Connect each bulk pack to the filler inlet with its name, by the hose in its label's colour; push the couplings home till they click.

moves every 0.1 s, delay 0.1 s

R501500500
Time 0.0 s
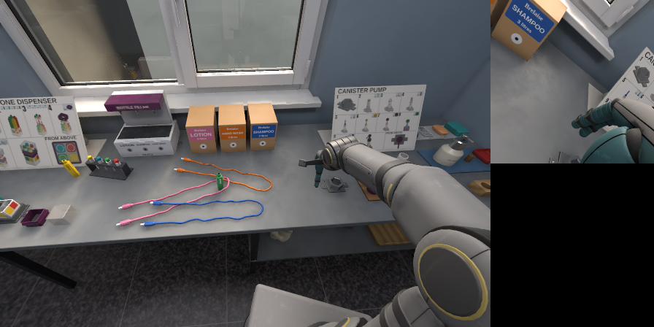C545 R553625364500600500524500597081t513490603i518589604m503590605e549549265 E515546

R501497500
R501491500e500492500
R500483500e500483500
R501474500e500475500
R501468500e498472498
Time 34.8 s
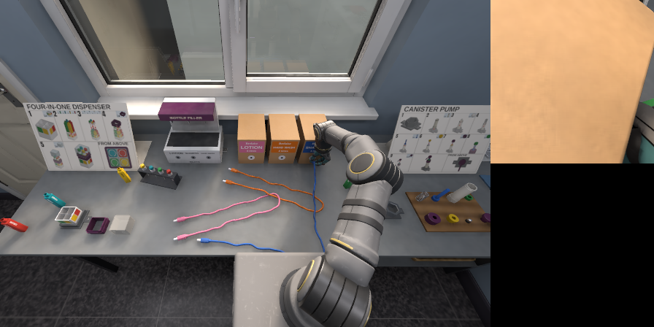C552 R571681397458589516589544488009t512530604i521553606m507550606e567594319 E500552

hold
Rt503518493i497488496m498489495
Rt501507497i498496498m499497497
R499500500t500493500i500505499m500507499
Rt500488501i500508500m500510500
Rt501487501i500508500m499510500
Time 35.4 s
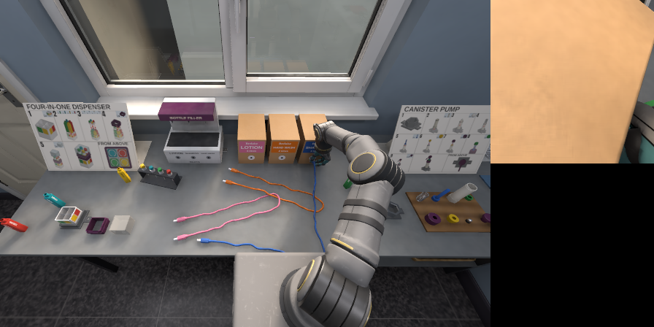C552 R571681397458589517589544488012t512529603i520554605m506552605e567594319 E500552

Rt500491501
Rt500497500i500501500m500502500
hold
R500499500
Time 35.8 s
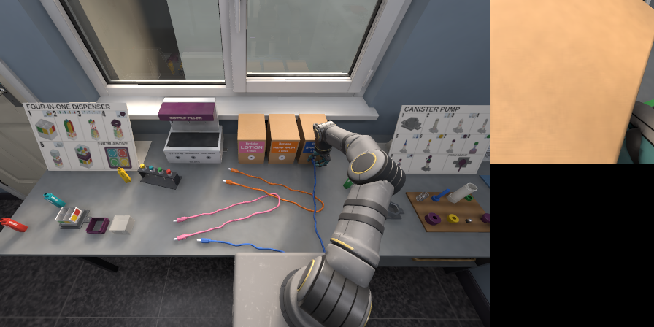C552 R571681397458589517589544489031t513518604i520561605m506561605e567594319 E500552

hold
R502495497
R506487493
R509481484
R509480473
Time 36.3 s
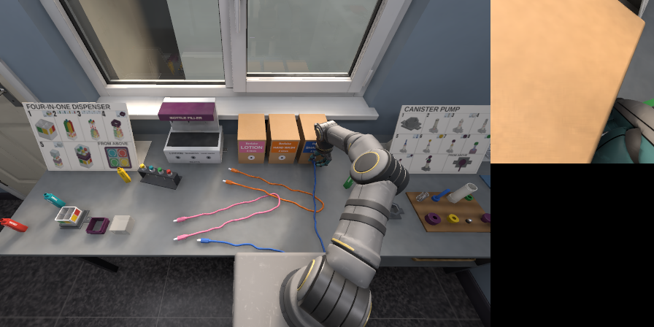C552 R572679396458589517589544488031t513518604i520561605m506561605e568592318 E500552

R507485468e512471478
R505490470e510476479
R503494479e507485485
hold
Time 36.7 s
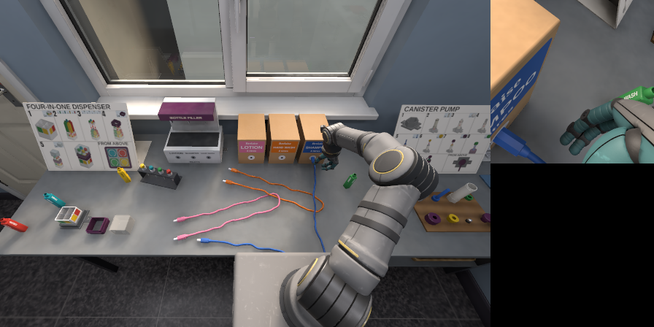C552 R574674385458589517589544489031t513518604i520561605m506561605e572581310 E500552

R500498496
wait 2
R500500500
R494498496500497499500
R483495488502491497500
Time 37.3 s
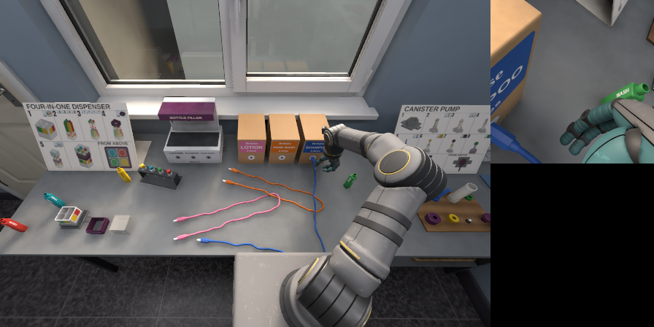C552 R575673384458589517589544489031t513518604i520561605m506561605e572580309 E500552

R470490481503486495500
R460488477504481494500
R455489477504479494500e482470486
R452491480504478494500e480474489
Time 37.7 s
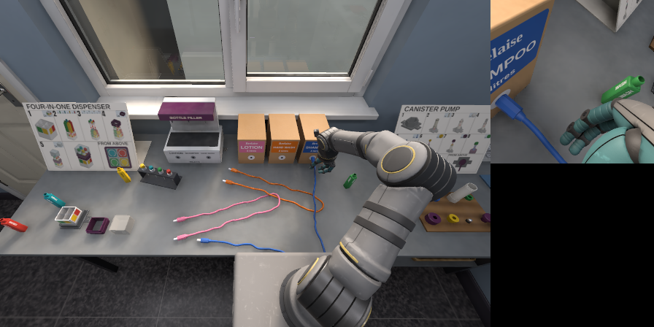C552 R567671379460591514592540502031t513518604i520561605m506561605e569572306 E500552

R451494485504479493500e479480494
R449496491504479493500
R447498497504478493500
R445500501504478494500
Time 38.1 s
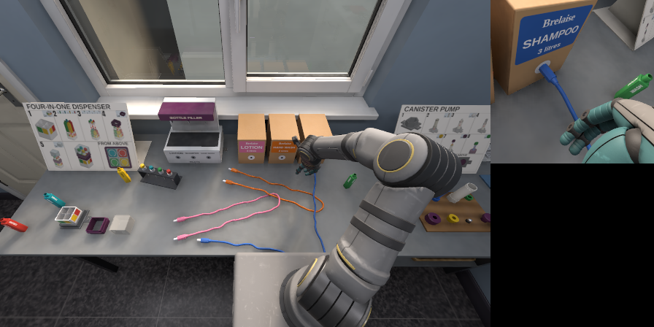C552 R550669373465593509591531527031t513518604i520561605m506561605e562565303 E500552

R445501504505478494500
R445502505505478494500e479503514
R445503506505478493500e480506515
R445504507505478493500e480509516
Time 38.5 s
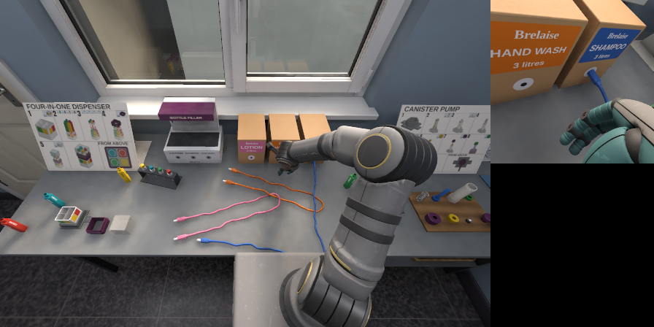C552 R532669373470595506583523552031t513518604i520561605m506561605e553564306 E500552

R446505510505479493500e479512518
R447506512505479494500
R449509516505479494500
R452512519505478494500
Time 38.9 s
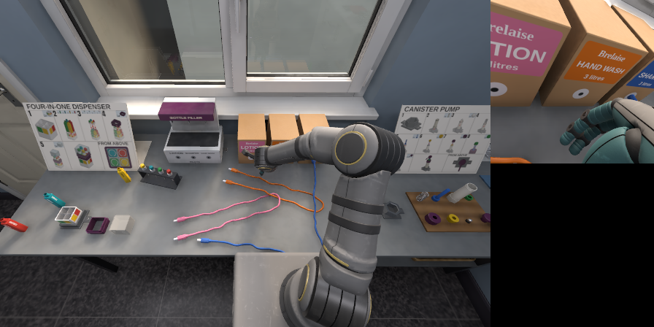C552 R511671377478597504566512574031t513518604i520561605m506561605e545569314 E500552

R454514523505478493500
R456516526505478493500
R461516525504481494500
R468514522504484495500
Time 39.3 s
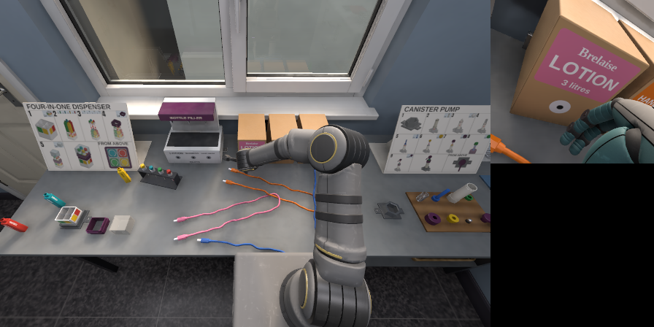C552 R497675383484599505548504588031t513518604i520561605m506561605e538575319 E500552

R478509515503489497500
hold
hold
hold
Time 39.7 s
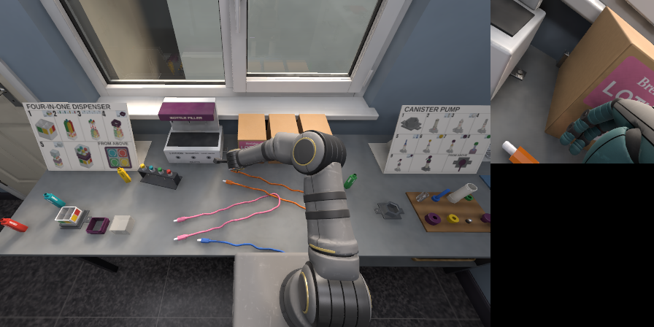C552 R488679389488599506534498594031t513518604i520561605m506561605e533582323 E500552

hold
hold
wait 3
R497508502
R494516503
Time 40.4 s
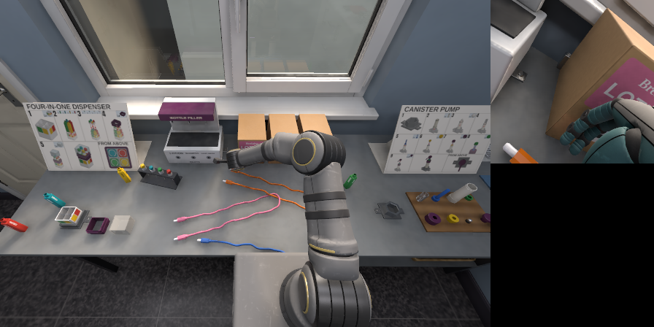C552 R488679389488599506534498594031t513518604i520561605m506561605e533582323 E500552

R492523503
R494523502
R497520501
R499517500
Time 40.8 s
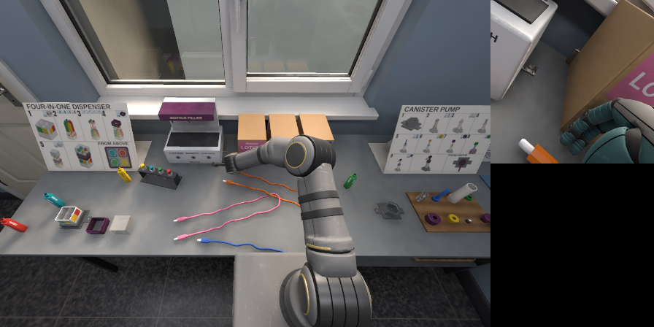C552 R486687390488599506534498594031t513518604i520561605m506561605e530588325 E500552

R500510500
hold
hold
hold
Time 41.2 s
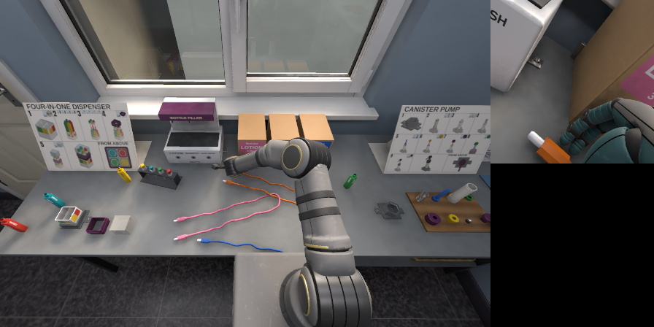C552 R485690390488599506534498594031t513518604i520561605m506561605e529590326 E500552

Rm500499500
Rt500503500i500497500m500497500
Rt500505500i500495500m500495500
Rt500505500i500495500m500495500
Rt500504500i500495500m500495500
Rt500504500i500495500m500495500
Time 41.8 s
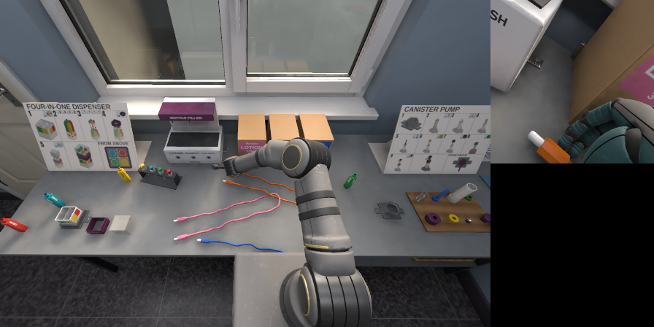C552 R485690390488599506534498594022t513522604i520556605m506556605e529590326 E500552

Rt500504500i500494500m500495500
Rt500504500i500494500m500495500
Rt500499500i500499500m500495500
Rt500499500m500495500
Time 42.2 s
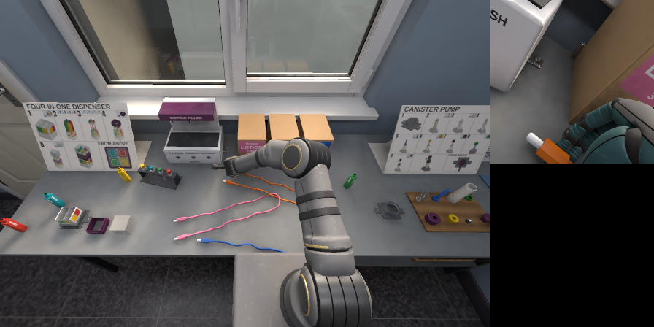C552 R485690390488599506534498594014t513525605i521551606m506551605e529590326 E500552

Ri499500499m500495500
Rt500503500i499497500m499500500
Rt501512497i499493498m499497498
Rt502520493i498490497m499494496
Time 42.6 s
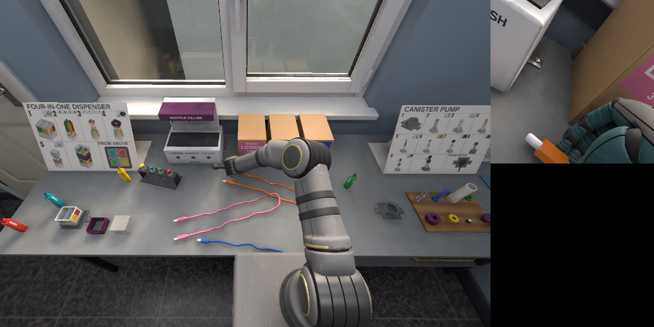C552 R485690390488599506534498594013t513524605i520551606m505548605e529590326 E500552

Rt503524491i498488495m499490495
R501500500t503524491i498487495m499490495
Rt503523491
Rm500490495
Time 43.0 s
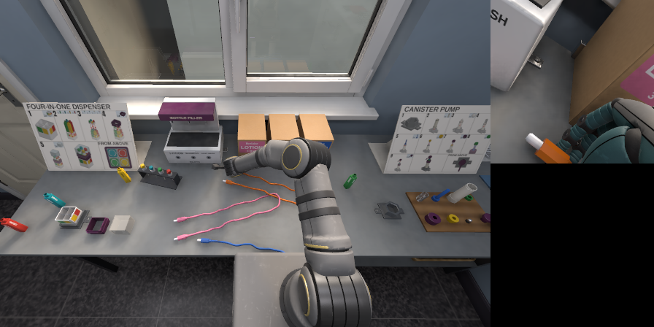C552 R485690390488599506534498594010t512526604i521549605m504547605e529590326 E500552

hold
hold
R504485497499504501500e508491497
R509472493498508503500
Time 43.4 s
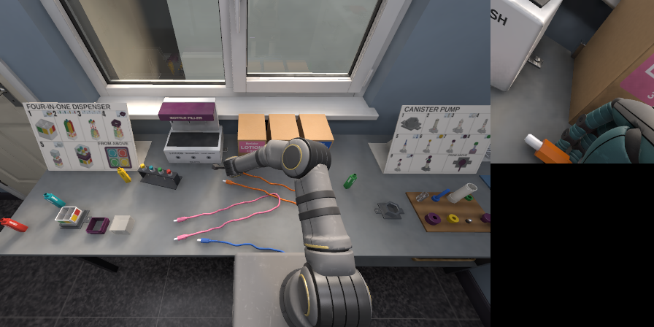C552 R486690390488599506534498594010t512526604i521549605m505547605e529590326 E500552

R517466488497513505500
R523472483496517506500
R527479481495521507500
R529485481495522507500
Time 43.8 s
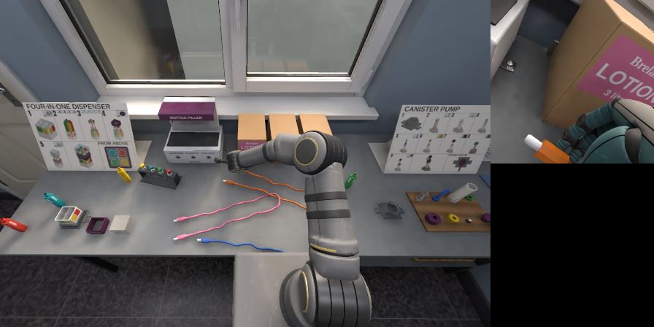C552 R492679385482598505551505586010t512526604i521549605m505547605e536580322 E500552

R531489484495523508500
R533493487495523507500
R535497492494523508500
R536500495494522507500
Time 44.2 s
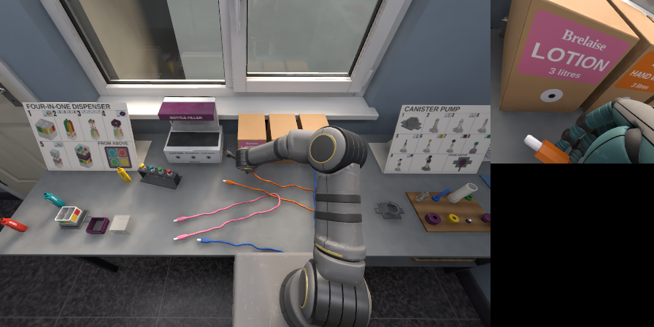C552 R502676380475597505571515569010t512526604i521549605m505547605e541575319 E500552

R538503499494522507500e522500497
R539504500495522507500
R539506501495522508500
R539506501495522508500
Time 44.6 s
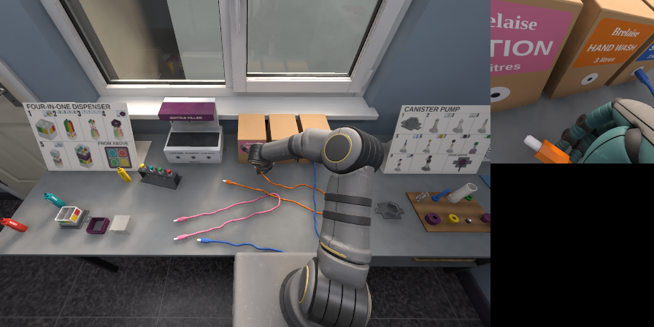C552 R513677380469595506583524550010t512526604i521549605m505547605e547575318 E500552

R539506501495522507500
R539505501495522507500
R539505501495522507500e522508497
R538506501495522507500
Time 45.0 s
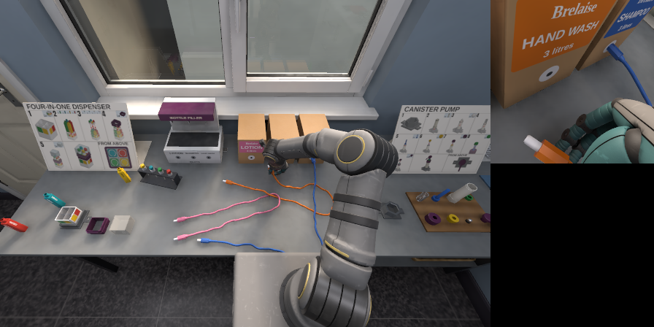C552 R526679381463592510591534525010t512526604i521549605m505547605e553577317 E500552

R533505501495519507500
R527504500496516505500
R516502500
R508501500499505501500
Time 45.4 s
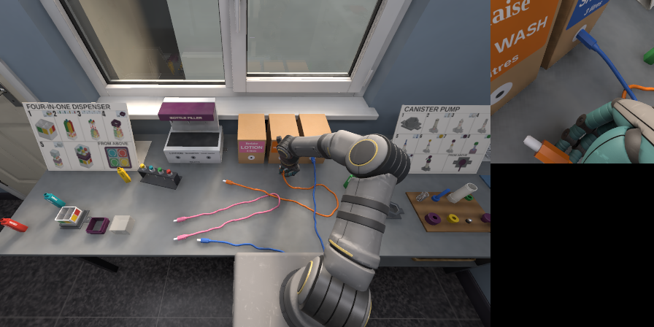C552 R537681381458590514591542503010t512526604i521549605m505547605e560579316 E500552

hold
hold
hold
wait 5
R500499508499503501500
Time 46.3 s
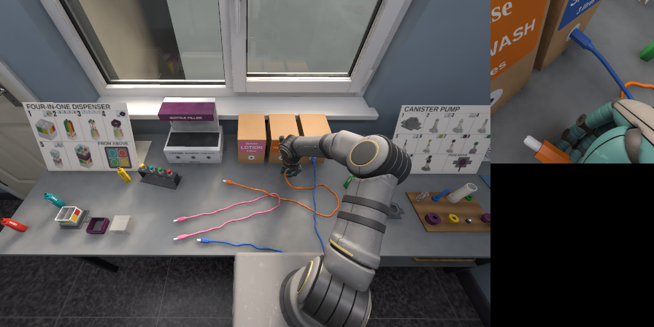C552 R538681381458590514591542501010t512526604i521549605m505547605e561580316 E500552

R499499516497506502500
R499500522496509502500
R499500523496508502500
R500500521498506501500
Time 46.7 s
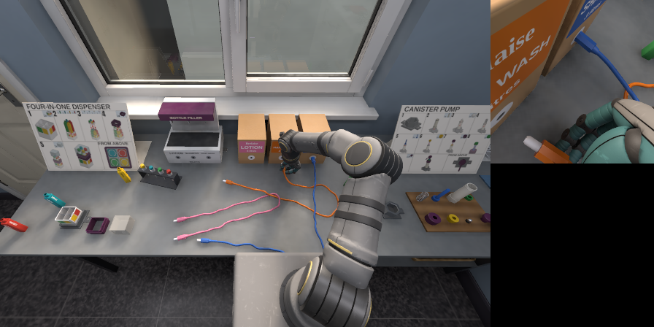C552 R538681387458590514590544492010t512526604i521549605m505547605e559585320 E500552

R500499517
R500499514500502500500
R500499511
R501500509
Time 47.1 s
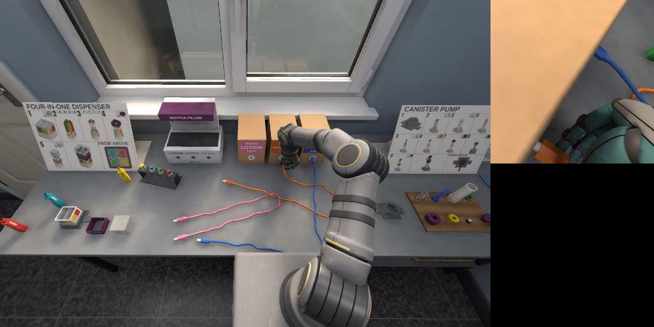C552 R537681392458589515589544488010t512526604i521549605m505547605e557588322 E500552

R501500508
R500499507
R499499508500501500500
R499498508500502501500
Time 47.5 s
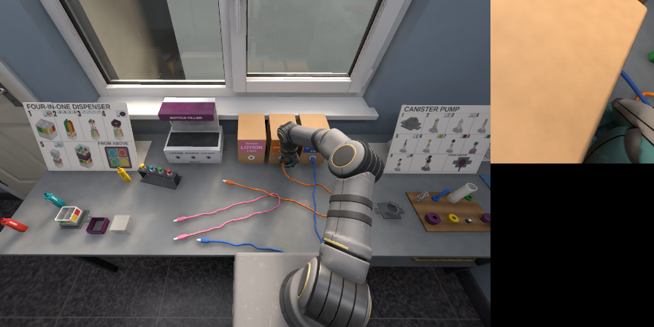C551 R537681395458590514589544488009t511526604i521549605m505548605e556590323 E500552

R499498509499502501500
R498498508499502501500
R498498509500502500500
R498498509500502500500
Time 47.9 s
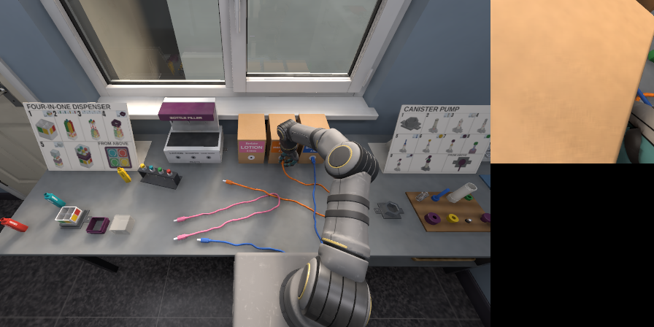C551 R537681396458590514589544485009t510526604i521549605m505548605e555592325 E500552

R498497510500502500500
R498497511
R497497511501501501500
hold
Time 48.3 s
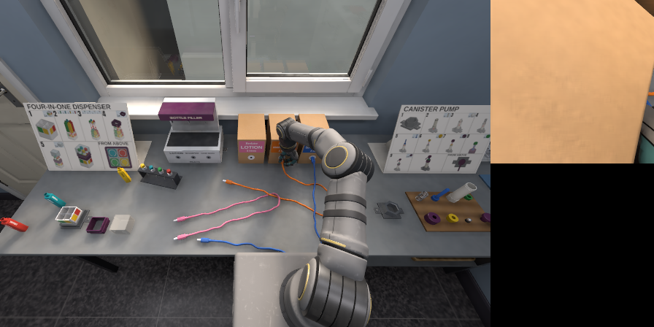C551 R537681398458590514588544483009t509527604i521550606m504549605e553594326 E500552

R498498507
R499499503502499500500e504500499
R501501499503497500500
R501501498
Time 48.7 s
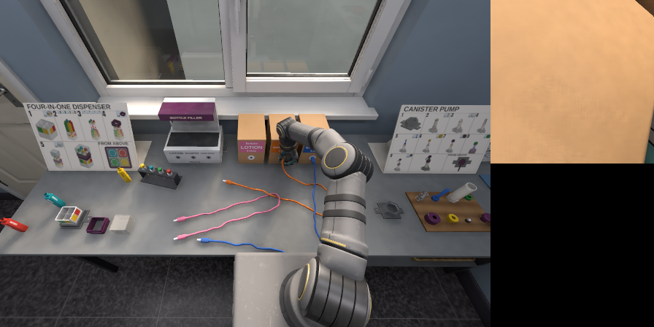C551 R537681398458590514588544483009t509528604i521550606m504549605e554595326 E500552

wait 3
Rm500488494
Rt504515495i497492497m500493497
Rt503501499i499503499m500504499
Rt502492501i499510500m500511500
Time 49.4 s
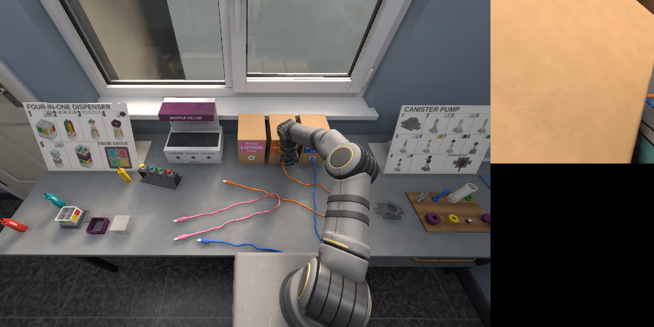C552 R537681397458589515588544485009t511527604i521550606m506549605e556593324 E500552

Rt502490501i500511500m500512500
R500500500t502490500i499509500m500510500
Rt501495500i500504500m500504500
Rt500499500i500501500
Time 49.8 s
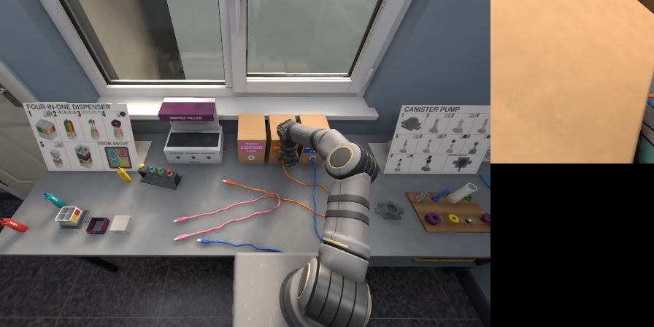C552 R537681397458589515588544485031t513518604i520561605m506561605e555593324 E500552

Ri500499500m500499500
hold
R501498499
R504491495
R508483489
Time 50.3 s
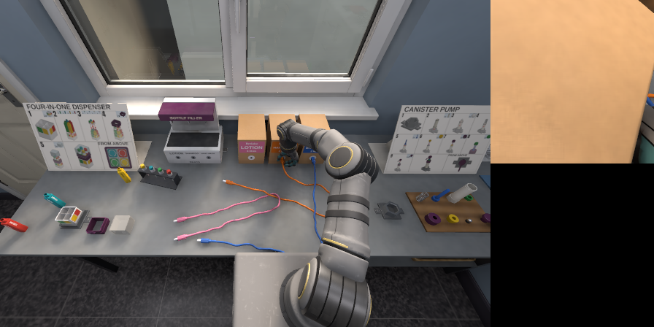C552 R537681397458589515588544485031t513518605i520561605m506561605e556593324 E500552

R510480479
R509482470
R506487469
R504491474
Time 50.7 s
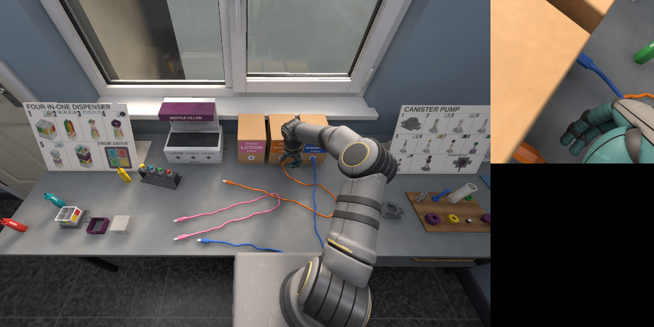C552 R540675390458589515588544486030t513518605i520561605m506561605e559585320 E500552

R502496484
hold
hold
hold
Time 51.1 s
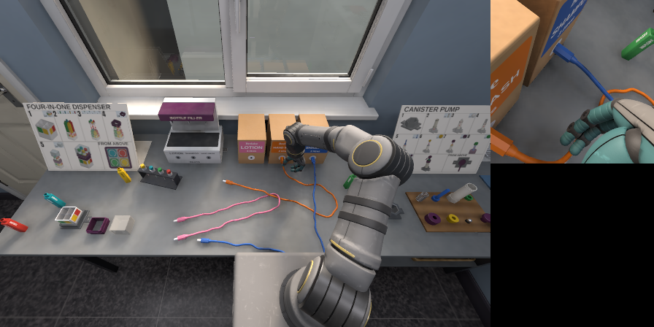C552 R541674384458589515588544486030t513518605i520561605m506561605e561579316 E500552

R489496492501493499500e500494496
R479492484503486497500e497485491
R469489477504480496500
R466489475505478496500
R464491475505478497500
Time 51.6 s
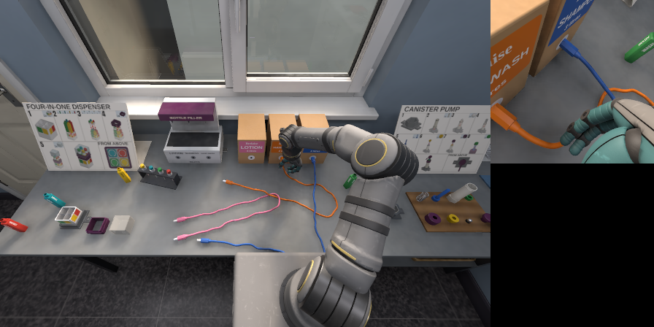C552 R534671379458590512591542501030t513518605i520561605m506561605e559573312 E500552

R462493476505477497500
R461496477505477497500
R460498478505477496500e485488496
R460500480505478496500e485492498
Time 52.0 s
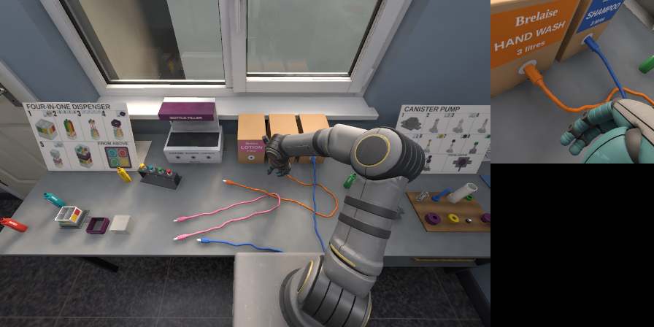C552 R522669371459591507589538525030t513518605i520561605m506561605e555568310 E500552

R459502481505478496500e484495501
R458504482505477497500
R458505482505477497500
R458505482505477497500
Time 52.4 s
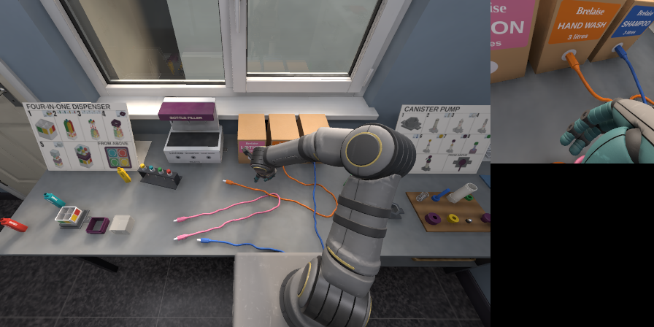C552 R509670364463593502581531550030t513518605i520561605m506561605e550566310 E500552

R458505481505478496500
R458505481505478496500
R458505482505477496500e481505507
R458505482505477497500e482507508
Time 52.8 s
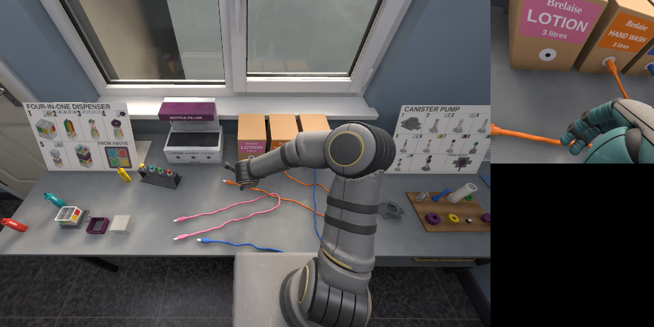C552 R494672358467594498566524571030t513518605i520561605m506561605e542565311 E500552

R458505482505477497500e481508508
R458505481505477497500e479508508
R458505482506477497500
R458505482506477497500
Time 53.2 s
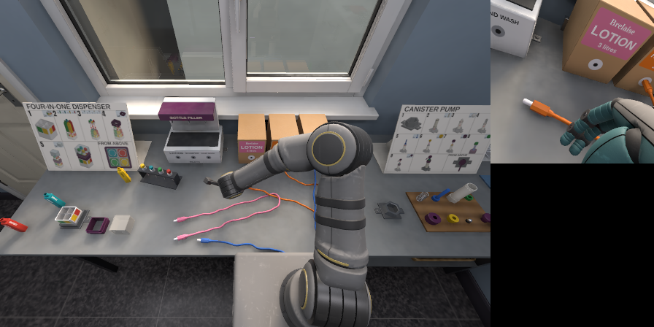C552 R480674351472596496545517588030t513518605i520561605m506561605e536568314 E500552

R458505482505478497500
R458505481505478497500
R458505481505478497500
R458506482506477496500
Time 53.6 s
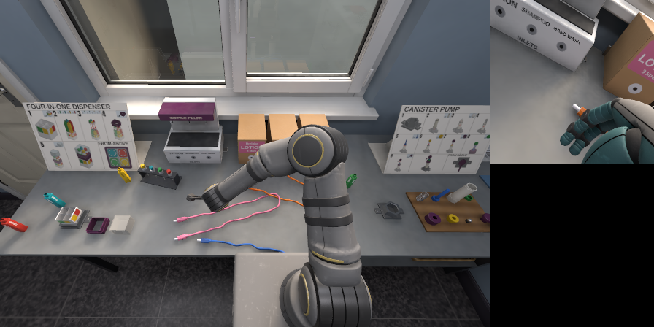C552 R466676345477597495521510597030t513518605i520561605m506561605e528571316 E500552

R458506482505477496500
R458505482505477497500
R459504482505478497500
R464504483505480498500
